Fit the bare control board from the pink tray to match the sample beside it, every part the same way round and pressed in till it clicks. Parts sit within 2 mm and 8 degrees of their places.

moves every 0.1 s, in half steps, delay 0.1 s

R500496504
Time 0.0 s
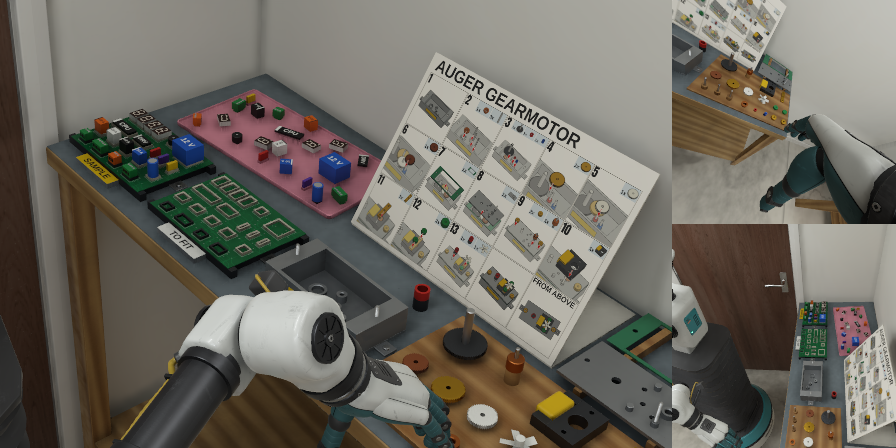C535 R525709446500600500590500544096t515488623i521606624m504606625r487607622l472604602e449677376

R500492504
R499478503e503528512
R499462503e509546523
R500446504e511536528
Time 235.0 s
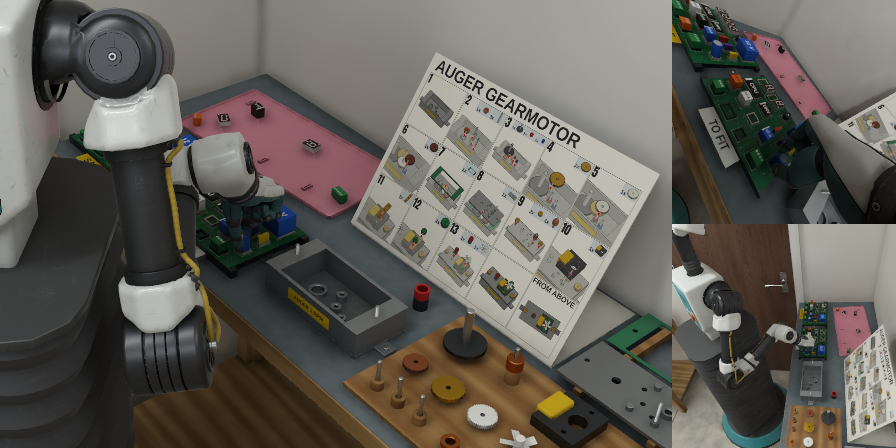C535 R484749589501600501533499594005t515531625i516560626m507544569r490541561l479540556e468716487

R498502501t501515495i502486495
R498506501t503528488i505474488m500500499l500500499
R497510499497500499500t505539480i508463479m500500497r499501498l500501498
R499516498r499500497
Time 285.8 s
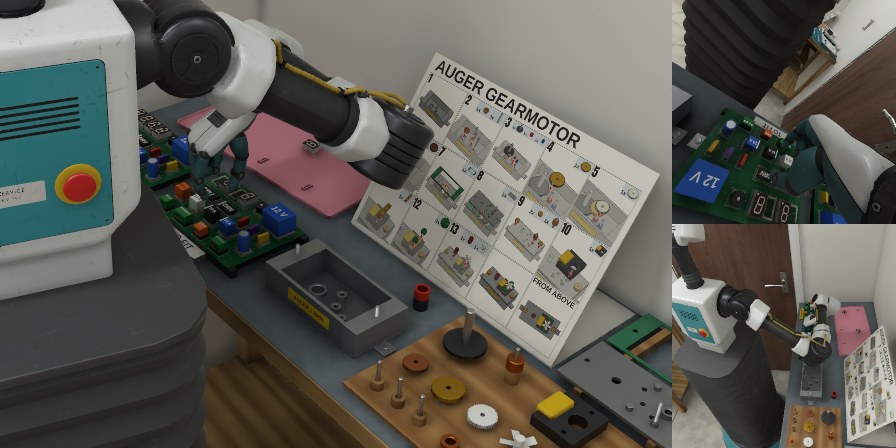C535 R475742613500600501413501450021t515522624i516571625m507543573r490540565l478540558e531684558

R556498595500562500500l501499502
R562498601500566500500
R560498602500566500500
R559498600500568500500
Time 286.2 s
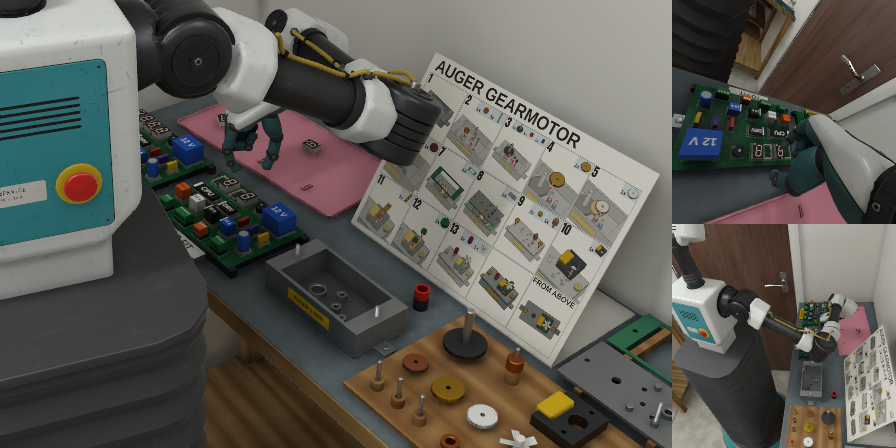C535 R487743633500600500400500492021t515522624i516571625m506544574r490540566l479539559e532680563

R559498600500568500500
R562498601502568499500
R561498600502566499500
R555502593502562499500
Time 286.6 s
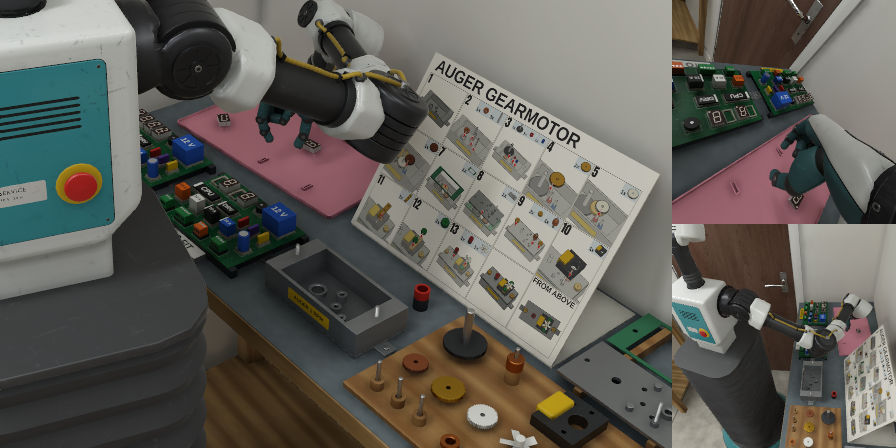C535 R500743654500600500408500539021t515522624i516571625m506544574r490540566l479539559e526683568

R549508583502556499500
R536524562502542499500
R521534539501526497500
R506534517501512497500
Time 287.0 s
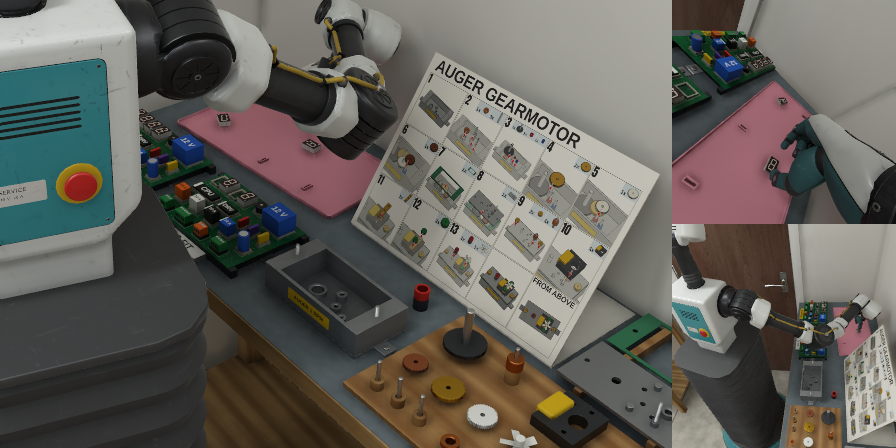C535 R509747667500600500424500565021t515522624i516571625m506544574r490540566l479539559e517687576

R499522503
R498510496
R497500495500500500500
hold
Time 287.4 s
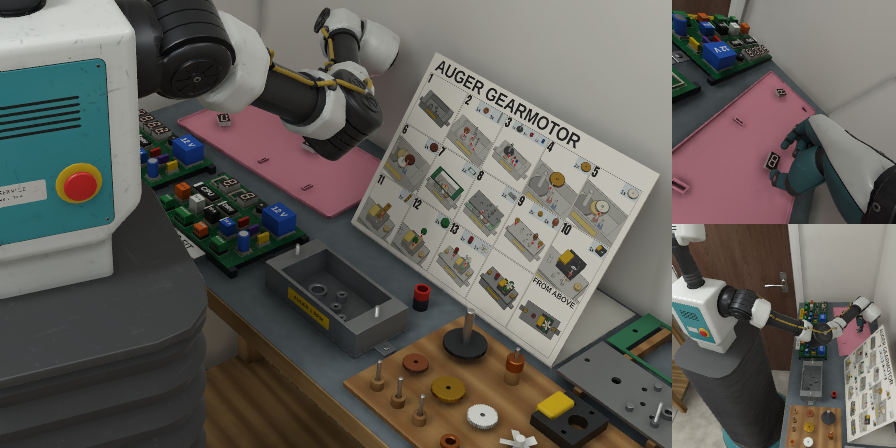C535 R509751668500600500425500566021t515522624i516571625m506544574r490540566l479539559e514689577

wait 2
R498504496
R499514494
R498518492
R497516495t500504500i500497500
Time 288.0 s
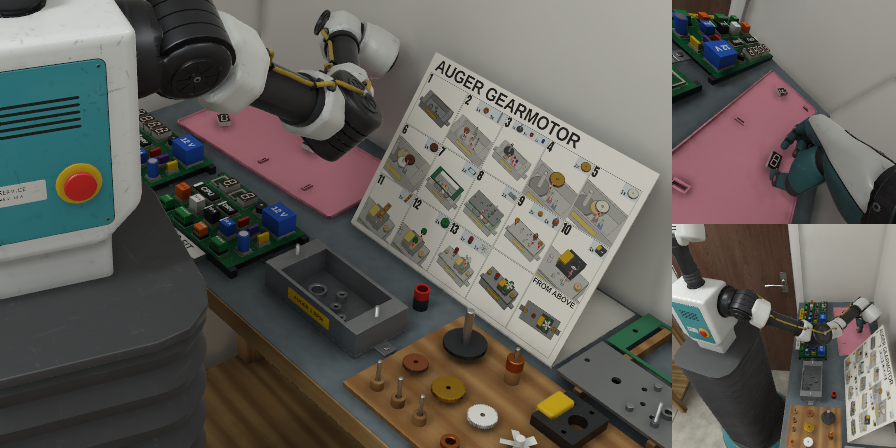C535 R509753668500600500425500566021t515522624i516571625m506544574r490540566l479539559e514689577

R498510496
R498504496
R499498498t499503500i499497500
Ri499497500
